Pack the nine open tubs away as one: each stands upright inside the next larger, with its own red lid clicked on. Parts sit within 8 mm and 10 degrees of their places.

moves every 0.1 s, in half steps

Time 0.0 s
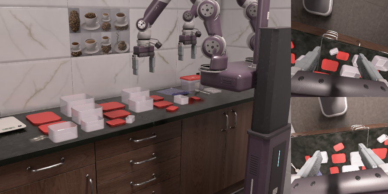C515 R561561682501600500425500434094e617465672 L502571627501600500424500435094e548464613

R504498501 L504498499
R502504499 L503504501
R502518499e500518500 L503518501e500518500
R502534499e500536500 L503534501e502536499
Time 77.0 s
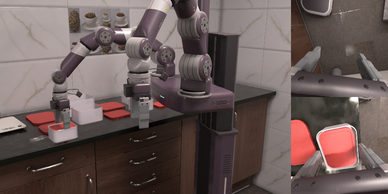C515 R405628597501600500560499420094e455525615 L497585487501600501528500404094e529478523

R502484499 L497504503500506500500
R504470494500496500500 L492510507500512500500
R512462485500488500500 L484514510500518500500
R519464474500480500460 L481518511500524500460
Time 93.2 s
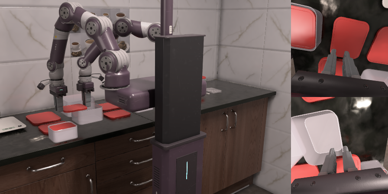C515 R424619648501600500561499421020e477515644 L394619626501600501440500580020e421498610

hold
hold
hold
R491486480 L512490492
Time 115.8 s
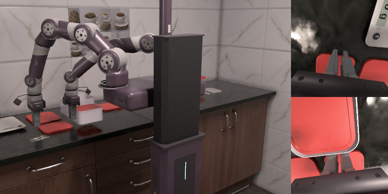C515 R406635645496600507559508420013e467540639 L368634617496600506441492581013e403515602

R504496501
hold
hold
R502512499499500503500 L502512499501500502500
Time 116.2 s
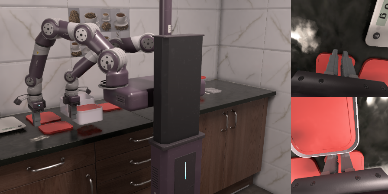C515 R406635645496600507559508420013e467539639 L368634617496600507441492581013e403515602

R503524497 L500528500
R504530499 L500532500
R502526499 L503528501
R502520499 L503518501
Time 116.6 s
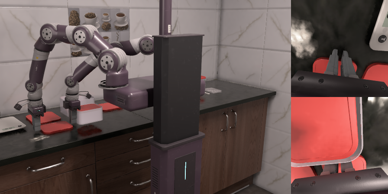C515 R406641645495600506559508420013e466544639 L368641617495600507441492581013e401520603

R502510499 L506510500
R499502496 L509504501
R495498493 L513500506
R493498492499498503500 L512498509501500497500
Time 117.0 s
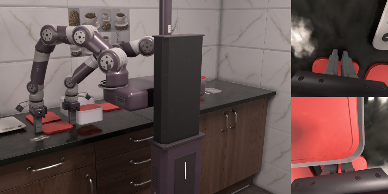C515 R405642644495600507559508420013e466546639 L369642618495600507441492581013e401522604

R493496492498498505500 L512494509505500496500
R491480493 L513480506
R491458493 L514462504
R493432492 L514440504
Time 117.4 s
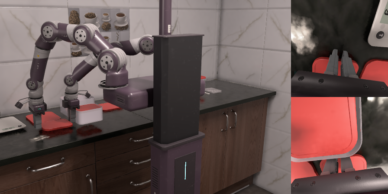C515 R405639644495600506559508420013e466543639 L369638618495600508441491580013e402518603

R495414493 L517422505501500496500
R502404499 L524410513
R512402511 L536412523
R535426532 L560436544
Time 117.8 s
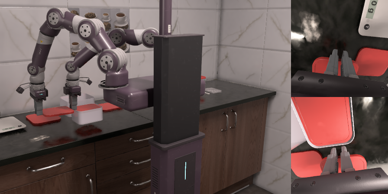C515 R408620646494600507559509420013e470528640 L372619621494600508441490580013e410504602

R554454551496498506500 L580462565502500493500
R566474561 L592482575
R567480563 L596490579
R566484561 L595494577
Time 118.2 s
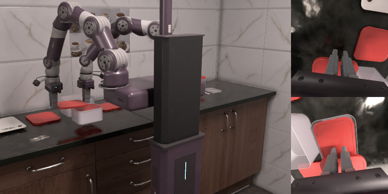C515 R424616661494600506559508420013e478514648 L388615636495600507441491581013e419498610

R561488559 L594496575504500492500
R555492553 L588500569
R543496544 L579504561
R528502530 L562510548
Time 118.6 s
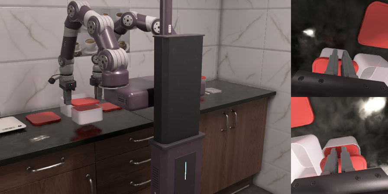C515 R438617673495600506559508420013e485507655 L402616647496600507441492581013e428497619

R512506517496498508500 L547514536
R497504503 L531510523
hold
hold
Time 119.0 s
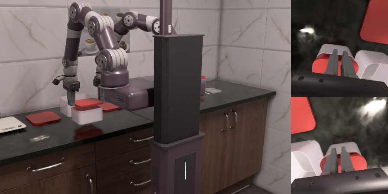C515 R441618676495600506559507420013e486507658 L405618650496600507441492581013e429498622

hold
hold
R480502492500496506500 L514512510506498494500
R478512493502496506500 L513526508508498493500
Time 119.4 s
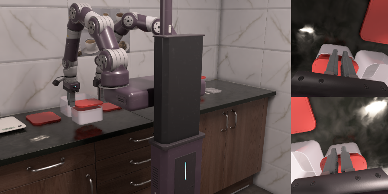C515 R441619676495600507560508420013e486508657 L405619650496600508441492580013e429499622

R478516491500496506500 L513528506508498493500
R480514490 L513520506
R483514489 L515518507
R485514488 L516518509
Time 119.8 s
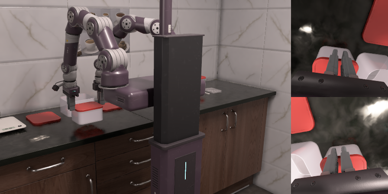C515 R440624676496600508560508421013e484512658 L405625649497599510440490580013e426503623

R484512491 L516516509
R482510491 L514512510
L516512509
hold
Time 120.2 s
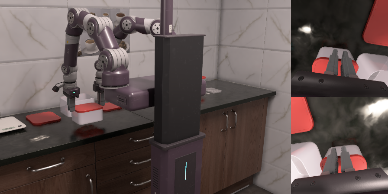C515 R440625676495600508560509421013e483513658 L405625649496599510440490579013e425504624

hold
R484490491 L516496509
R484472491 L516478509
R483446493 L515450512
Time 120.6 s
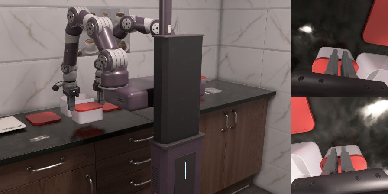C515 R440623676496600508560509421013e484512658 L404623650497599510440490580013e426503623

R485424495 L517426513
R491408499 L521412518
R493402509 L523408528
R497408527496498506500 L524412544502500495500
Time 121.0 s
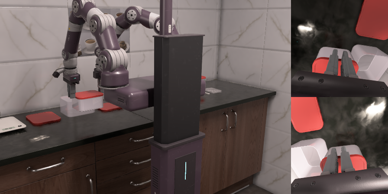C515 R441607678496600508560509421013e490501657 L405608652497599510440490580013e433492618

R501420546 L528424562
R507446563 L532448580
R511472574498498505500 L536474589
R513488572 L534490585503500497500
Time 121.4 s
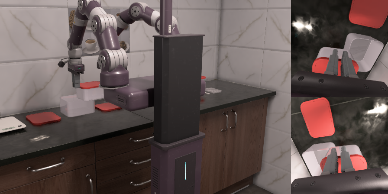C515 R445597694496600508561509421013e496497662 L410597668497600508440492579013e439489621

R511494560 L530496574
R507496544 L527498558
R504496530 L522498543
R498494513 L516496526
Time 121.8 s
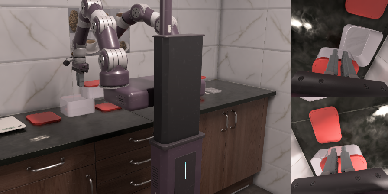C515 R448597704495600508561509421013e497498668 L413598678497600508440492579013e440493628

L511494513
hold
hold
hold
B500499500
